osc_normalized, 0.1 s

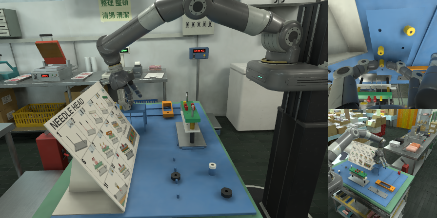R 709 -8 130, -24 2 -97, -8 -100 0, 16, tips 0 -21 158, 30 125 157, 0 18 160, -30 124 157. Base. Camera 541 902 458, 1 -94 -35, -100 0 -3

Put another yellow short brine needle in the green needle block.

[0.000, 0.000, 0.000, 0.000, 0.000, 0.000, 0.91, 0.000, 0.000, 0.000, 0.000, 0.000, 0.000, 0.000, 0.000, 0.000, 0.000, 0.000, 0.000, 0.000, 0.000, 0.000]
